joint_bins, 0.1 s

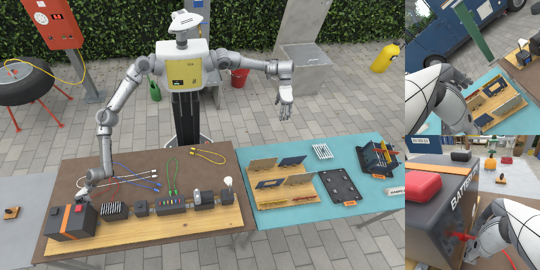R joints 35 49 -53 48 23 -45 136, 725 -647 857, 52 7 -85, -2 -99 -10, 2, tips 18 38 122, 19 62 123, 7 49 67, -11 47 60. L joints -9 73 36 134 75 -90 30, 441 510 1243, 0 0 -100, -100 0 0, 104, tips 9 10 133, 25 -112 135, 6 -113 135, -11 -113 131. Torso joints 866. Base. Camera 1232 -34 2114, -61 8 -79, 13 99 1

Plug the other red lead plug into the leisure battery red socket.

127 129 129 131 128 127 129 7 128 128 128 128 128 128 128 128 128 128 128 128 128 128 128 128 128 128 128 255 128 128 128 128 128 128 128 128 128 128 128 128 128 128 128 128
